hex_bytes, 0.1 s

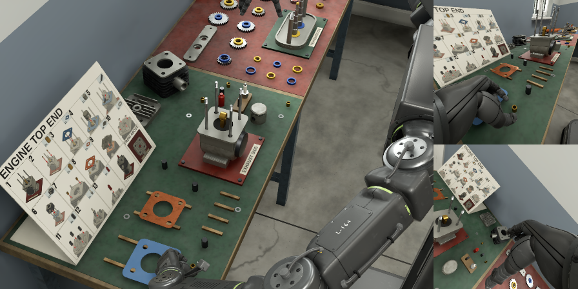R 121 811 1238, 0 100 0, -99 0 13, 81, tips 13 -10 103, 18 89 104, 3 90 105, -11 90 102, -24 88 86. L -58 1107 658, 46 82 35, 61 0 -79, 16, tips 12 -19 105, 13 -59 105, 5 -37 63, -8 -34 55, -18 -33 50. Base. Camera 1954, 0 73 68, 100 -1 0

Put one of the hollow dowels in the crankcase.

8008008008008008000008008008008008008008008008008008008008008008008067D484F800800800CD1800800800800800800800800800800800800800800800800800800
